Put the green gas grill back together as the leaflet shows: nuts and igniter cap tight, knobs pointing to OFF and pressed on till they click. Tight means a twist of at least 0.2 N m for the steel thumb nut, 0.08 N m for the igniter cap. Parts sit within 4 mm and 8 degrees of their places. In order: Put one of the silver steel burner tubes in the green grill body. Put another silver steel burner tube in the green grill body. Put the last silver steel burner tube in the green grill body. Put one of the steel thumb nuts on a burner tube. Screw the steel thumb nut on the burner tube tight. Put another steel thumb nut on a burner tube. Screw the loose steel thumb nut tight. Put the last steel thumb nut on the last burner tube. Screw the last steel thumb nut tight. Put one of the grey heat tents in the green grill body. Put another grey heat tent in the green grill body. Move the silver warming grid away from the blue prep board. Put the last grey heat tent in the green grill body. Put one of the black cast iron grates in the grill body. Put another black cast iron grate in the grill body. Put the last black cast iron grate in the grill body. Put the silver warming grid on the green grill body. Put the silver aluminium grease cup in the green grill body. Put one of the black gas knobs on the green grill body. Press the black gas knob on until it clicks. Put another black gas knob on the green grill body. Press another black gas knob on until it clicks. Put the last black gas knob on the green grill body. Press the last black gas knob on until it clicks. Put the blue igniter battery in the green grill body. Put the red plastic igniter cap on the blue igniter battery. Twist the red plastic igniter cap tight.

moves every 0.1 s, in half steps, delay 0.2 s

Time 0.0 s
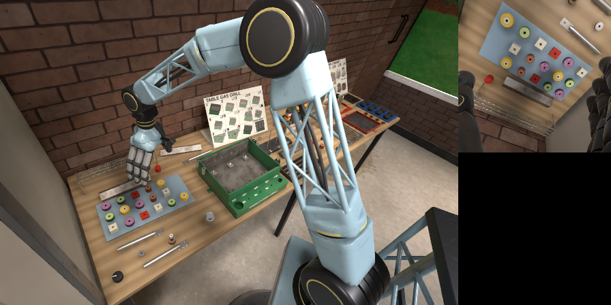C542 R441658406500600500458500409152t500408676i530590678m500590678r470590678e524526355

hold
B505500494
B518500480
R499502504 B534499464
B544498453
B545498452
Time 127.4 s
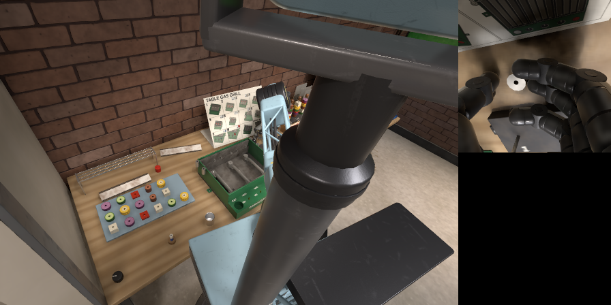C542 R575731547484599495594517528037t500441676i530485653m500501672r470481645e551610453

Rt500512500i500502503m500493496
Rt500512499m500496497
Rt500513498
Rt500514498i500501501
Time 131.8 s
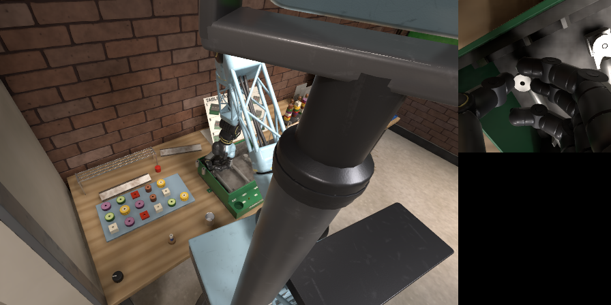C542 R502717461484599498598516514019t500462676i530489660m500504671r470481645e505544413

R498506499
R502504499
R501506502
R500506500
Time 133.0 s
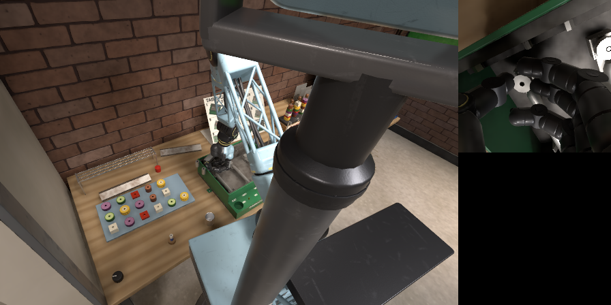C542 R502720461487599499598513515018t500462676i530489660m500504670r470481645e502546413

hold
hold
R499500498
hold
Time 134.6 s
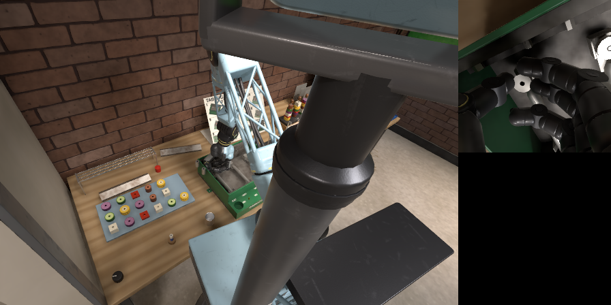C542 R502720461487599498598514514019t500462676i530489660m500504670r470481645e502547414

R500506500
R500504500
R500504500
hold
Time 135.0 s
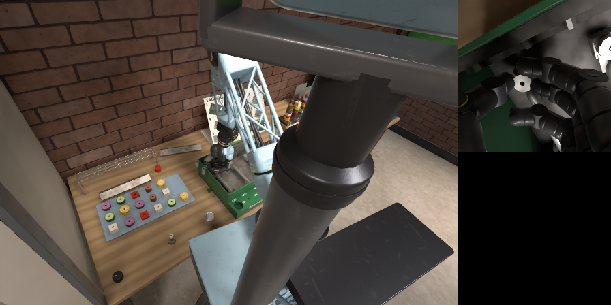C542 R502721461487599498598513514018t500462676i530489660m500504670r470481645e502547414

hold
hold
Rt500484500i500497495m500503502
Rt500480501i500497496m500504503
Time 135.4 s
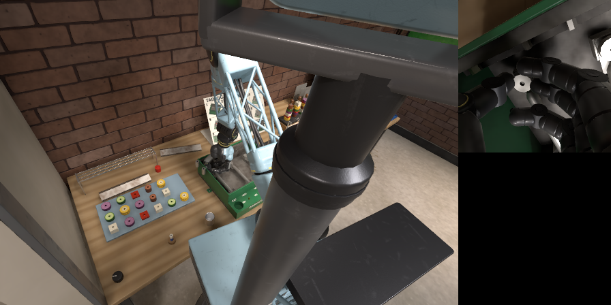C542 R502722461487599498598513514018t500462676i530489660m500504670r470481645e502548415

Rt500480501i500497496m500505504
Rt500483499i500498497
Rt500493499m500499501
Rt500499499i500499499m500498501
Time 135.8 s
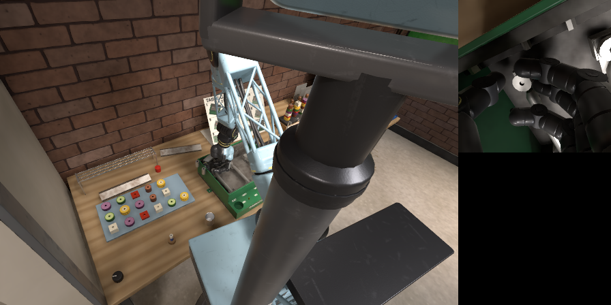C542 R502722461487599498598513514038t500446677i530486656m500507673r470481645e502548415

hold
Rt500502500
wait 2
R520506482500506500500
R539512468500510500500
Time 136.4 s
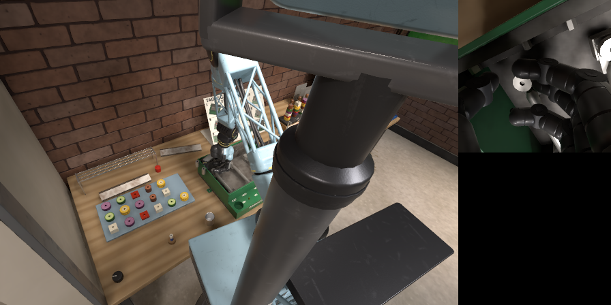C542 R502722461487599498598513514043t500441676i530485654m500507675r470481645e502548415

R549510483501508502500
R545504512
R527500542
R510498564t500506500
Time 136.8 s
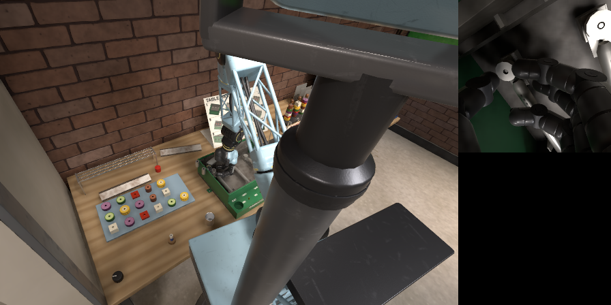C542 R508723457486599499599514510042t500441676i530485654m500507675r470481645e508547417

R489498555t500514500
R477500519t500515501
R469500480
R474500462t500505500
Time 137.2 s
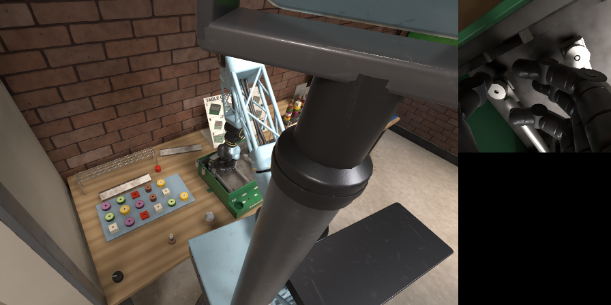C542 R509723466486599498598514510048t500435675i530485654m500507675r470481645e507550419

R495500456
R517500459
R532498482
R539500512
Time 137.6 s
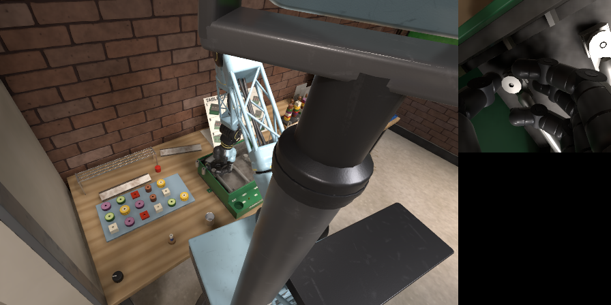C542 R505724459486599499599514509039t500444676i530485654m500507675r470481645e506548417

R525500543
R511500566
R490498559
R478500523499506498500t500512501
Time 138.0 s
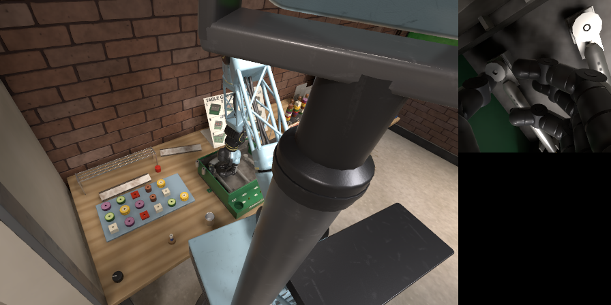C542 R510724458485599498598515512048t500435675i530485654m500507675r470481645e510548419

R472500483
R476500461
R495500456
R515498460t500501500e517484495
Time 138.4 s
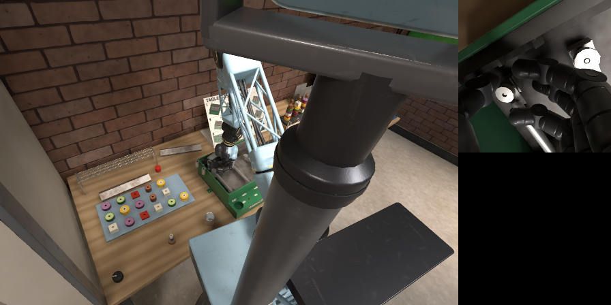C542 R506723464486599498599514509042t500442675i530485654m500507675r470481645e505550418

R530498483e524492503
R538500510e522502512
R527502542e505516515
R511500566e486524515
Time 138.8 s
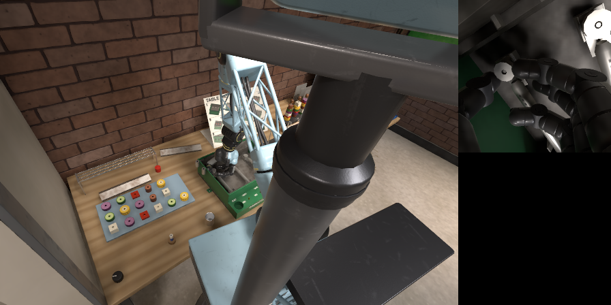C542 R508723457487599499599513509041t500442676i530485654m500507675r470481645e508547417

R490498557t500511501e474518503
R477500519t500513501e474510495
R469500480e482498489
R476500461e494488485
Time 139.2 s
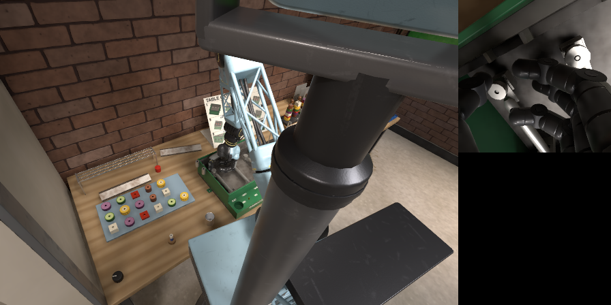C542 R509723466486599498599514510048t500435675i530485654m500507675r470481645e506550419

R498500457
R515500460
R530498483
R536500510
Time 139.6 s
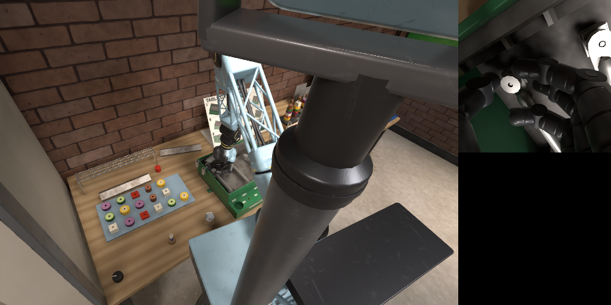C542 R505724459487599498599513509041t500442675i530485654m500507675r470481645e505548417

R527500542t500501500
R513500565
R490498557
R477500521
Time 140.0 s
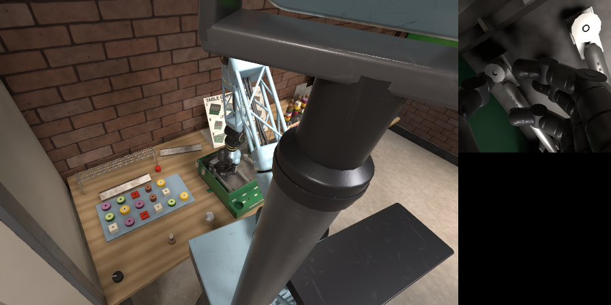C542 R510724459486599498598514511051t500432675i530485654m500507675r470481645e509548419

R470500482t500508500
R474500462t500503500
R495500456
R515500458
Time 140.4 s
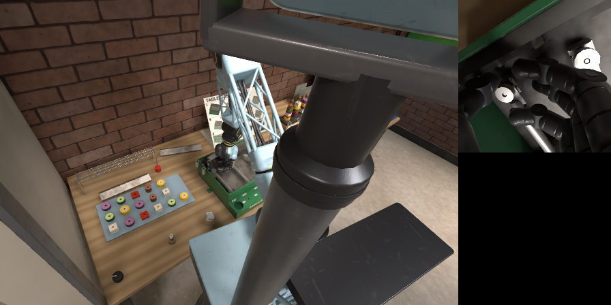C542 R506724464486599498599514509042t500441675i530485654m500507675r470481645e504550418

R532498482
R539500512
R527500542
R510500564
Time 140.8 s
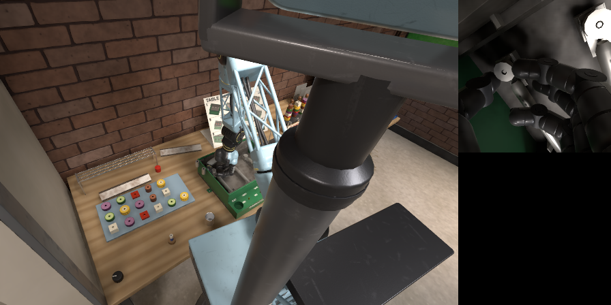C542 R508724457487599499599514509041t500442675i530485654m500507675r470481645e509547417

R490500557t500511501
R477502521t500513501
R470500482
R474498462
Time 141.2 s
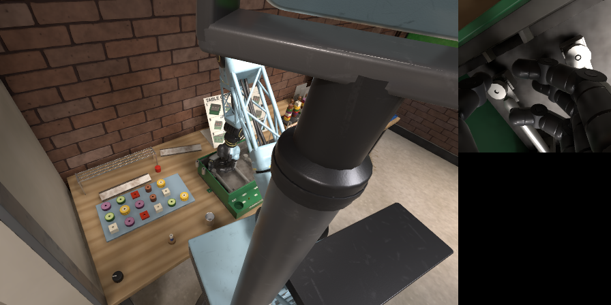C542 R509724466486599498599514510049t500434675i530485654m500507675r470481645e507550419

R495498456e505484490
R517500459t500501500e520484496
R532500482e527492507
R538500510e522502512
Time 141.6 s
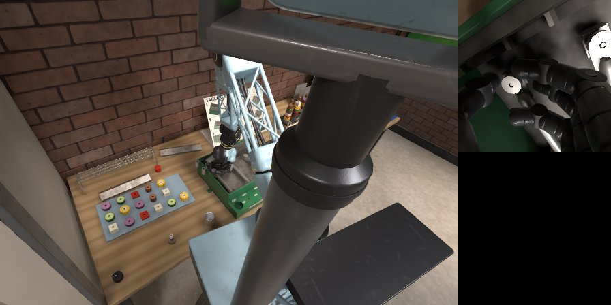C542 R505724459487599498599513509042t500442675i530485654m500507675r470481645e505548417

R525500543t500501500e504514513
R511500566t500506500e487524512
R490498557e474518503
R477500521t500513501e474508495
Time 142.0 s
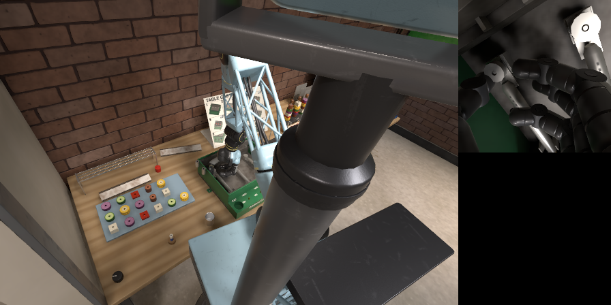C542 R510724459486599498598514511051t500432675i530485654m500507675r470481645e509548419

R470500482e485496490
R473498464e494488485
R486500473e497490490
Re499496496
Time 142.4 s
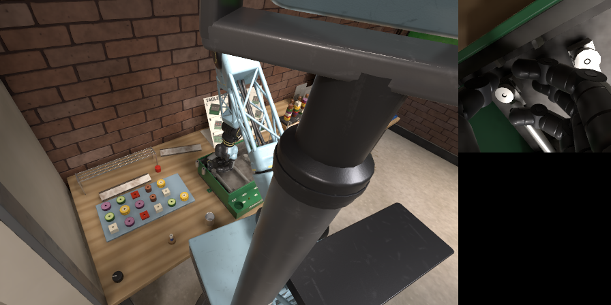C542 R506724464487599498599514509042t500441675i530485654m500507675r470481645e504550418

R500500500
hold
hold
hold
